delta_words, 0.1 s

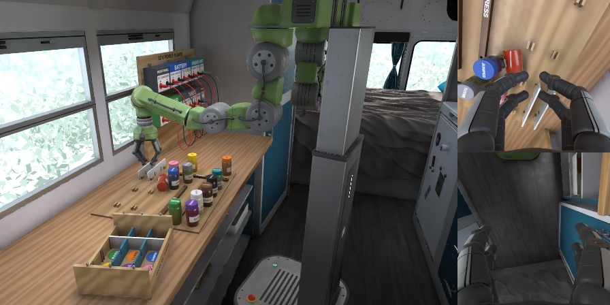R 478 464 1740, 0 100 0, -86 0 50, 126, tips 18 -74 147, 18 74 147, -18 74 147, -18 -74 147. L -319 509 1205, 1 100 -1, -100 1 -5, 16, tips 18 16 146, 18 -16 147, -18 -16 147, -18 16 147. Base. Camera 634, 0 37 93, 100 0 0

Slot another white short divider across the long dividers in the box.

R right 0r500500500 L left 3 down 10 away 45 cw 10 open 1t500501500i500500500m500499500r500500500 B500500500
